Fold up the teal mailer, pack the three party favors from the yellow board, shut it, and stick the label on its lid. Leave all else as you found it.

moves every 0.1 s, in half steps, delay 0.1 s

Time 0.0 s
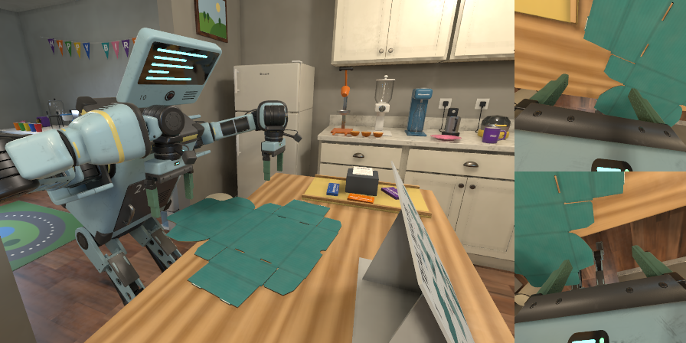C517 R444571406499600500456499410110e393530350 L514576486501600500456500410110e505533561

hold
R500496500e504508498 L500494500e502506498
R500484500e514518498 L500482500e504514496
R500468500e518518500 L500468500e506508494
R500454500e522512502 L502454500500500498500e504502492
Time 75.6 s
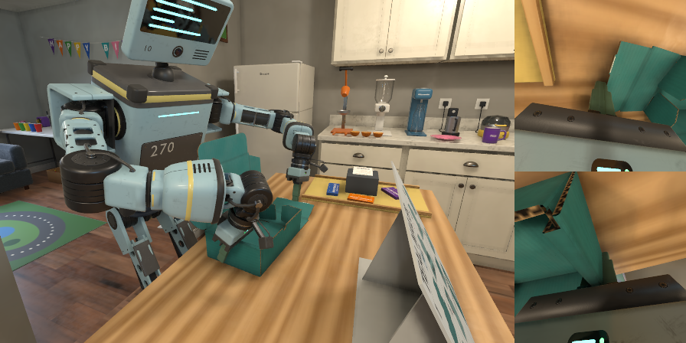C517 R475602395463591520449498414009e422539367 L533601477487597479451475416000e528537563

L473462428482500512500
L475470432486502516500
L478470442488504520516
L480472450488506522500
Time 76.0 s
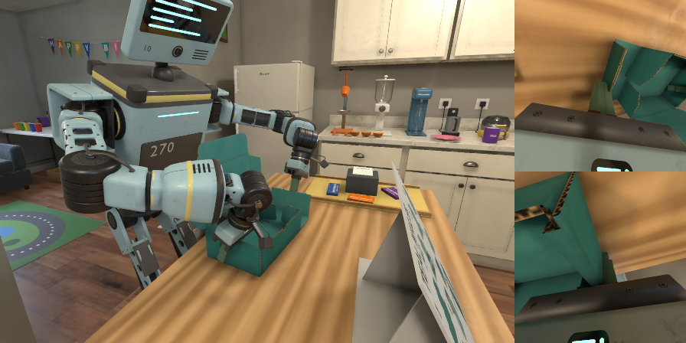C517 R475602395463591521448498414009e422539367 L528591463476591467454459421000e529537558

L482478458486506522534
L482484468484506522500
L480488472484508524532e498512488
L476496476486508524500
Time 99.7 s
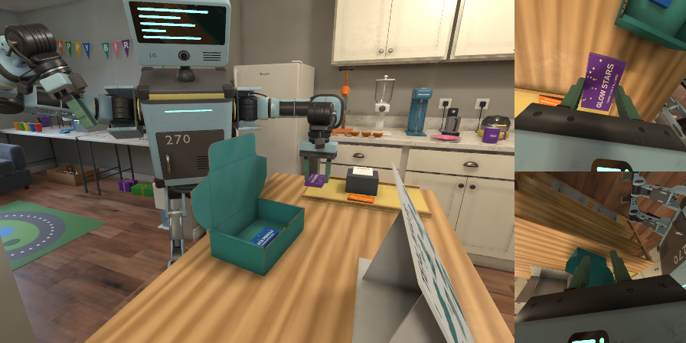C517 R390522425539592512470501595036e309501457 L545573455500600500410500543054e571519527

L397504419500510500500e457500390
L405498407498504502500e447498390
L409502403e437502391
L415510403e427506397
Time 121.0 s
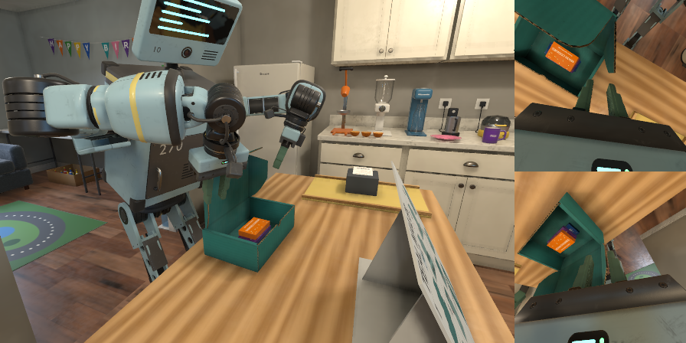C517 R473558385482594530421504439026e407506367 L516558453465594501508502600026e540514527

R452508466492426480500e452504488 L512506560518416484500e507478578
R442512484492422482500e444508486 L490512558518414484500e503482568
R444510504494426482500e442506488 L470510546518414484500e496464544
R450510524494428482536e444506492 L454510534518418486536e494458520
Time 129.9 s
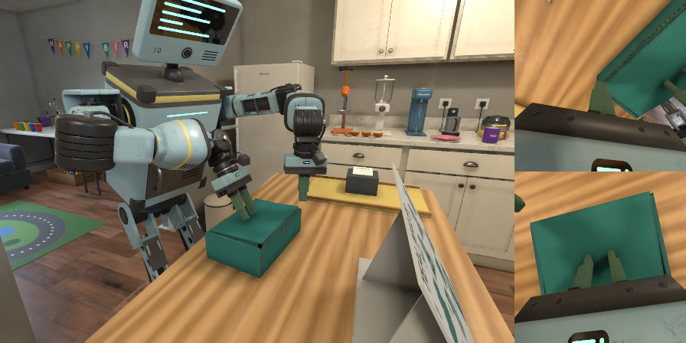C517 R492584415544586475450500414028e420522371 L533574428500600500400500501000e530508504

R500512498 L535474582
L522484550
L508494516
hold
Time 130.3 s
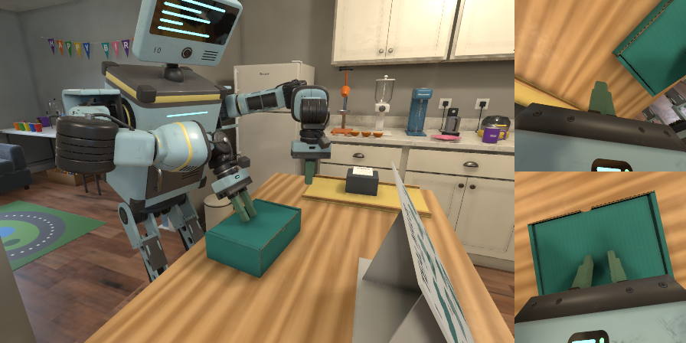C517 R492585415544586474450500414028e420523371 L539569444500600499400500500000e537505520

hold
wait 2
L502502500
hold
hold
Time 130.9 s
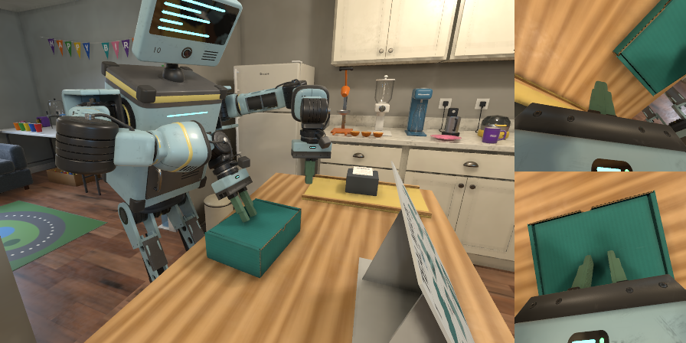C517 R492585415544586475450500414028e420523371 L539569444500600500400500501000e537505520

hold
R496480488508500516500 L532500550500500498532e512490548
R492454474516500528500 L559500602500500496500e521490600
R486450458520500532500 L573500627498504488500e519492624
R474466442520500534500 L571502629498508476500e509494624
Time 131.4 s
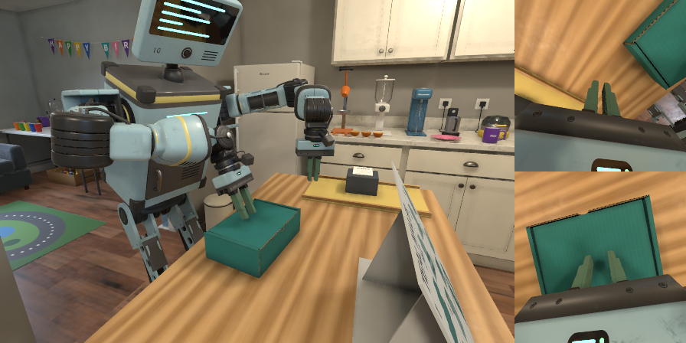C517 R492580412535591479449500414028e419518370 L546569455501600500400501500016e539504531

R469480430520500534500 L569502629500512460500e497492632
R473482428520500532500 L571498627498514448500e487500634
R476486438518500528500 L573500625494516446500e475512644
R478492452514500524500 L571506627494516446500
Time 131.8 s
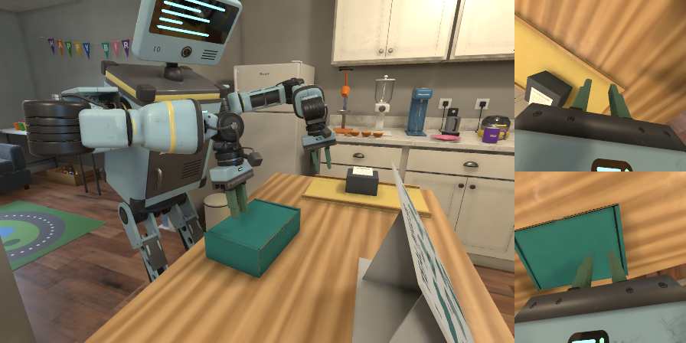C517 R486574399511599493449500414028e412514367 L561569482528596497404528509032e539503559

R490488472508500512500 L575494623490516444500
L579502621490516446500
L589502611488516446500
R500500500 L597504603486514448500
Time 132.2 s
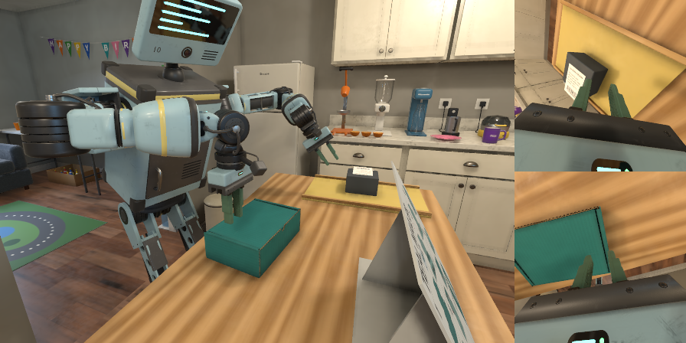C517 R483573392500600501449501414028e410514367 L576570509562577486424563516032e528513591

L599506597484514450500
L593504589486514452500
L571504567488510462500
L550504544492508476500
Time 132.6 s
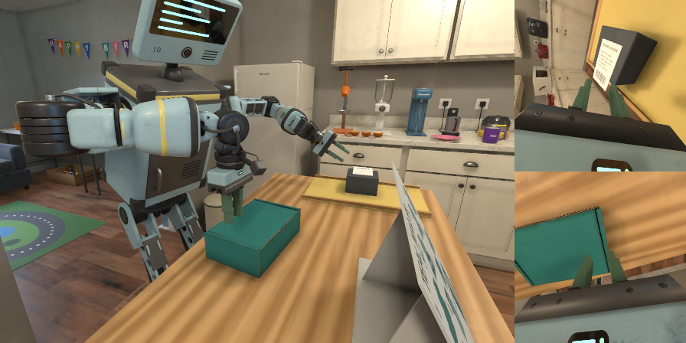C517 R483573392500600500449500414028e410514367 L596571530583548471454588515032e513523609

L528502522496504488500
hold
hold
hold
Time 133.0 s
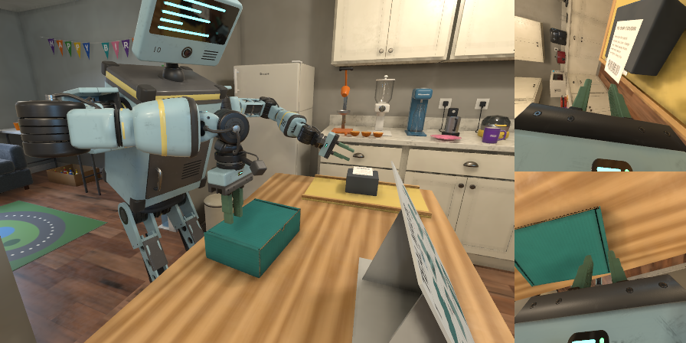C517 R483573392500600500449500414028e410514367 L603572536587538467465593514032e510524611

L498526502
L500554504
L510560500
L522552494
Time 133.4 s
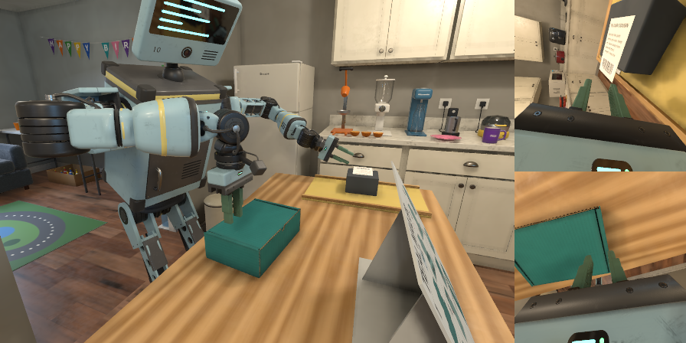C517 R483573392500600500449500414028e410514367 L602577536587538467465593514032e512524609

L534534488498500500500
L540514484e530504468
L526500490
L508496498500500500482
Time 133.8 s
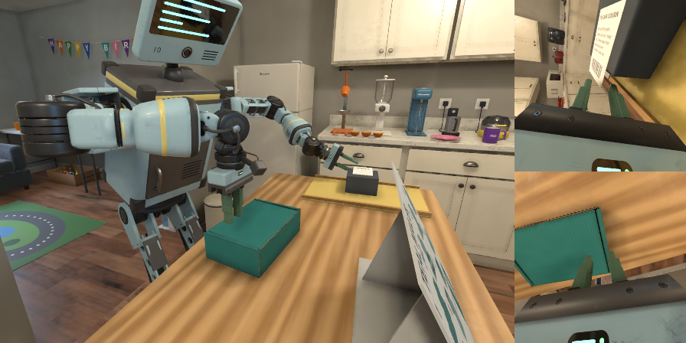C517 R483573392500600500449500414028e410514367 L609584534587537467465593513032e519524602

L502486500500500500500
L500484500502500500468
L500480500
L500480500500500500500
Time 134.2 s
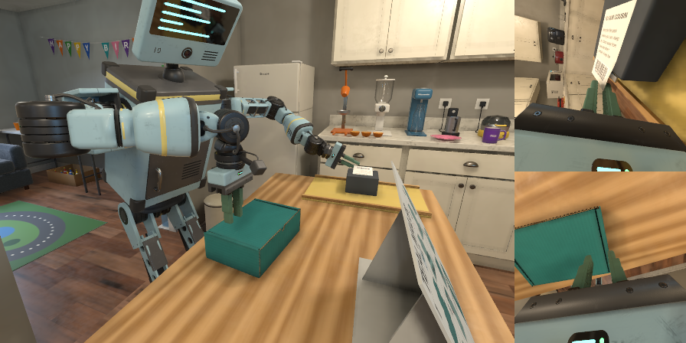C517 R483573392500600500449500414028e410515367 L610583534587537467465593513011e519524603

L500482500
L500488502
L500488500
L500484500
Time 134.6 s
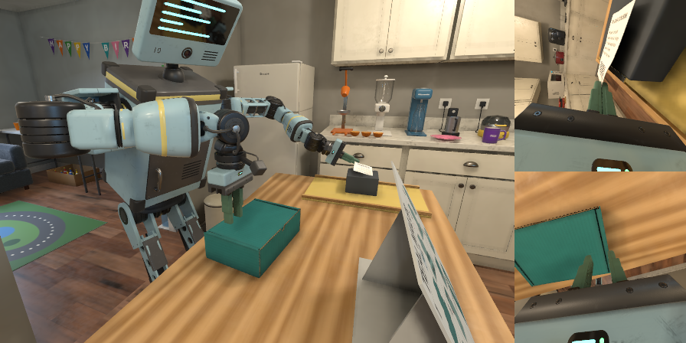C517 R483573392500600500449500414028e410515367 L610579534586537466465593514000e518523604

L500472500
L500458502
L500440502
L500430500
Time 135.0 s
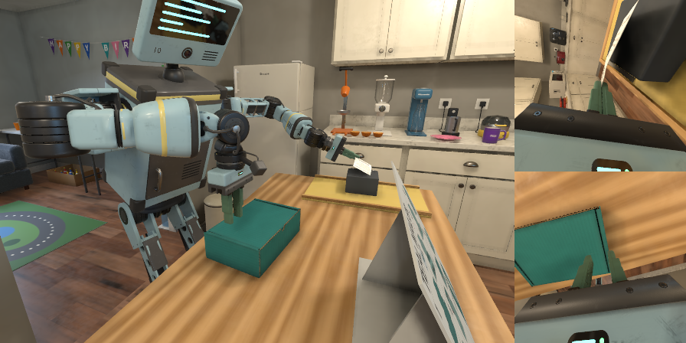C517 R483573392500600500449500414028e410515367 L610573534587537467465593513000e516523606

L500454500
hold
hold
hold
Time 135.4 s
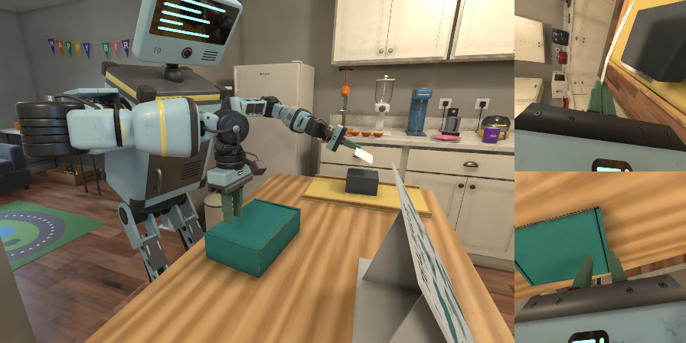C517 R483573392500600500449500414028e410515367 L610563534587537467465593513000e514523608

L448498468500528500500
L397496435500554500500
L381496429500562500500
L389498431500558500500
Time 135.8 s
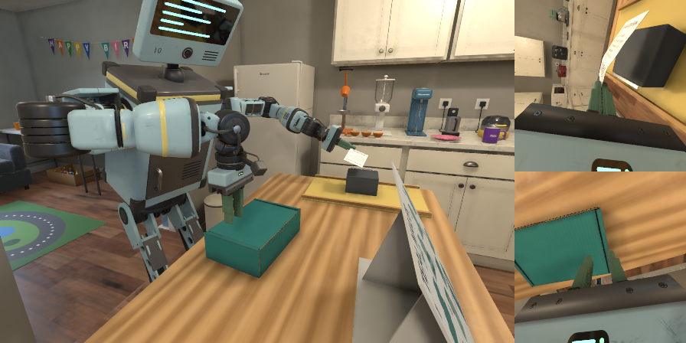C517 R483573392500600500449500414028e410515367 L603563529581538455467593518000e509523612

L414498443500546500500
L450498462500530500500
L474500478500516500500
L482502482500512500500
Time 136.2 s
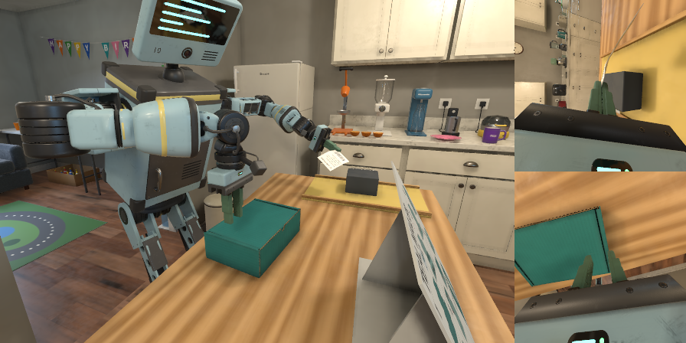C517 R483573392500600500449500414028e410515367 L582562516559537428476593529000e505521614

L482502482500512500500
L482502482500512502500
L482502484500512502500
L482502484500510500500
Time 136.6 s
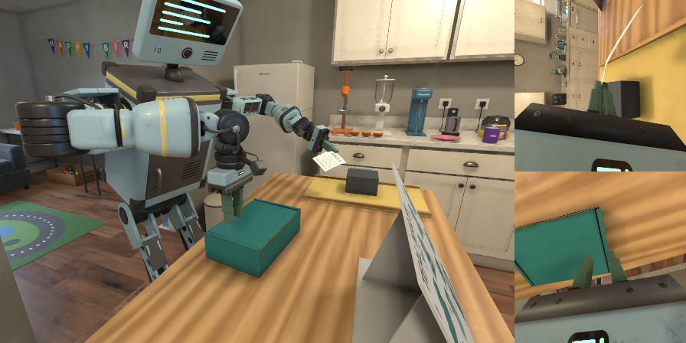C517 R483573392500600500449500414028e410515367 L578562512552538424479593531000e506519614

L480500484500510500500
L480500482500512500500
L482500484500512500500
L484500484500512500500
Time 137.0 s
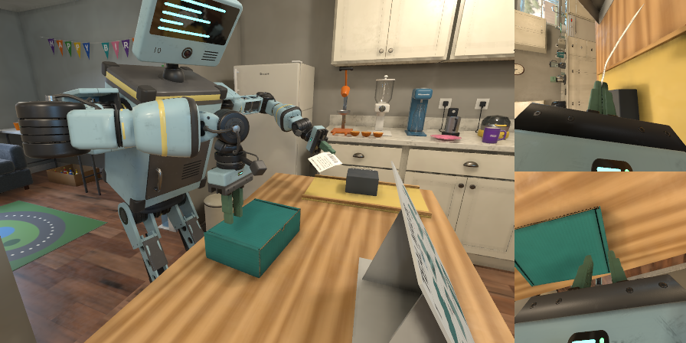C517 R483573392500600500449500414028e410515367 L574562509546538420481593533000e507517613

L482500484500512500500
L474500472498518502500
L464500452498528502500
L457500436498538500500
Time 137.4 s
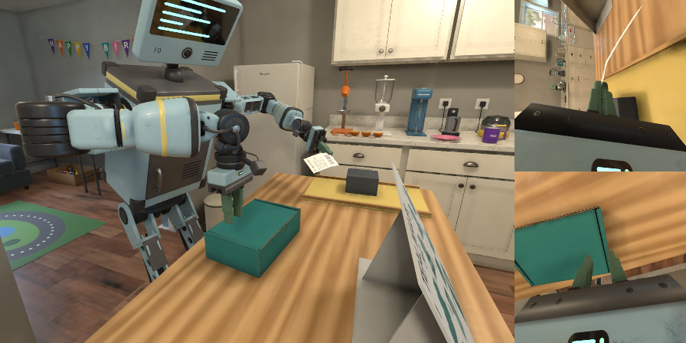C517 R483573392500600500449500414028e410515367 L571563505540538416484592534000e509518612

L451498428498542498500
L441500414498548498500
L429502395500556500500
L423502381500562500500e571552413
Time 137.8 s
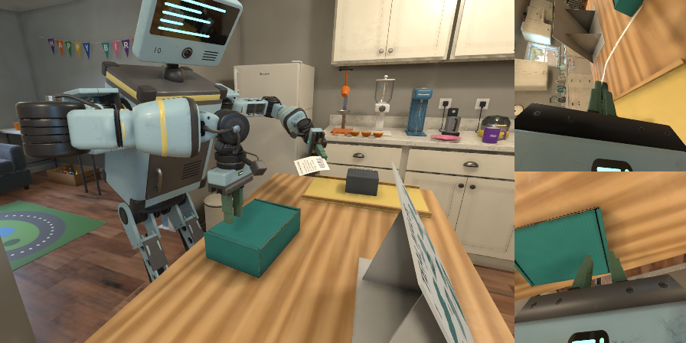C517 R483573392500600500449500414028e410515367 L560563489513537408495593537000e517524605

L425502383500562500500e567568397
R504502514500478500500 L425504385500562500500e559578380
R508504532500450500500 L425502387500560500500e549578364
R510506540500436500500 L427502389500542500500e535554374
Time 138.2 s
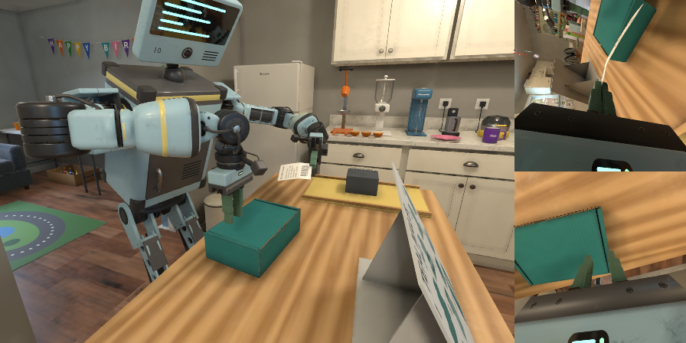C517 R483573392500600500451500413028e411515367 L546563467475538411510593536000e531537583

R510506540500432500500 L425504387500520500500e525530392
R510504542500432500500 L425506389500506500500e517516404
R510504542500432500500 L427512389e511512406
R512504542500434500500 L435530395e503518408
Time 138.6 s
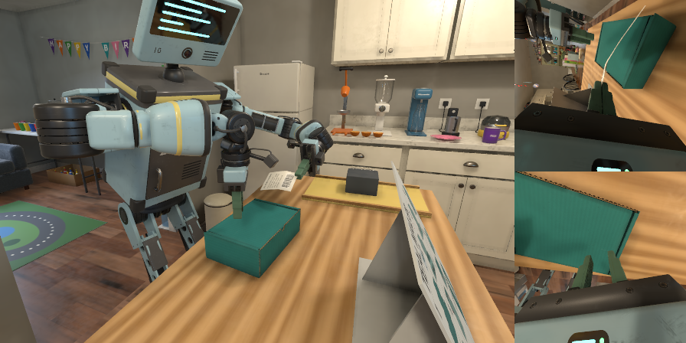C517 R486575402500600500503500400028e416515369 L528564439452538421519593532000e537546558

R512506540500434500500 L443552406e493526414
R510508540500432498500 L455556426e489528430
R510506542500432498500 L470544450e488522452
R510510542500432500500 L484538476e490520476
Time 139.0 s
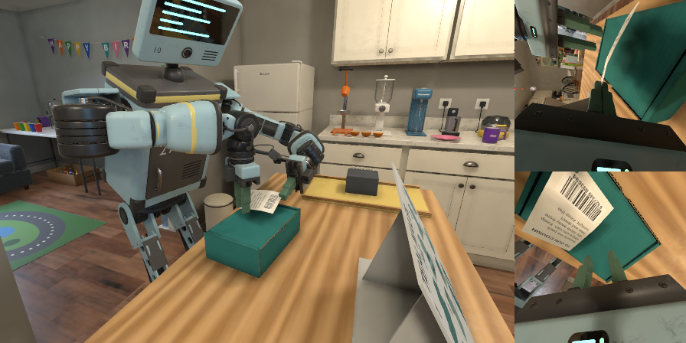C517 R488576411500600500551500414028e422516372 L515573419452538421520593532000e536550539

R512512538498434500500 L498526494e492514494
R508524526500452500500 L506520504e496510504
R502532512500474500500 L504514506e498508506
R500532502500488500500 L502510504e498506506
